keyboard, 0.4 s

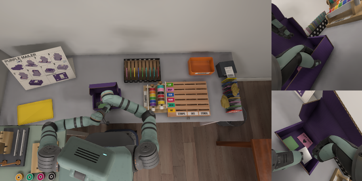R -200 1258 290, 7 95 -31, -22 32 92, 0, tips 13 37 101, 17 45 104, 4 47 104. L -206 1371 239, 19 98 9, -34 15 -93, 0, tips 13 -41 103, 18 -53 104, 4 -47 104. Base. Camera 2206, -1 96 27, 100 1 0

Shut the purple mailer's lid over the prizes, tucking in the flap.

R> a50 f31 w2 k4 e6 l1 z10 thumb -1 0 0 index 0 1 0 L> thumb -1 0 0 index 0 1 -1
